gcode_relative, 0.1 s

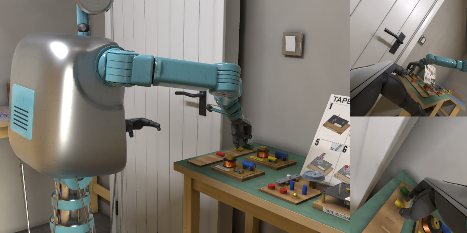R 631 -179 859, 0 0 -100, 100 0 0, 11, tips 15 28 124, 16 66 125, 6 44 74. L 362 85 901, -14 -98 -14, -97 17 -20, 96, tips 15 12 123, 21 -106 124, 4 -106 125. Base. Camera -603 -1310 1342, 61 76 -22, 78 -62 0

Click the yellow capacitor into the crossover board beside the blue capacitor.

T1 G91 G1 X0.1 Y1.6 Z-4.4 A0.0 B0.0 C0.0 S8.2
